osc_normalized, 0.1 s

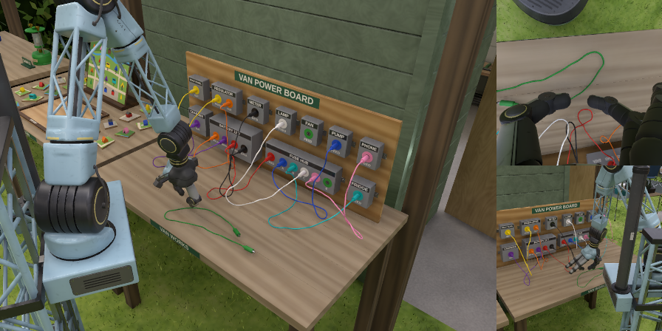R 375 292 87, 9 18 -98, -37 92 14, 27, tips 0 -26 158, 30 125 157, 0 24 160, -30 123 159. Base. Camera 178 -888 985, 29 79 -54, 94 -34 1

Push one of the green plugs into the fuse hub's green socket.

[0.059, -0.055, 0.011, -0.006, -0.024, -0.206, 0.65, 0.000, 0.000, 0.000, 0.000, 0.000, 0.000, 0.000, 0.000, 0.000, 0.000, 0.000, 0.000, 0.000, 0.000, 0.000]
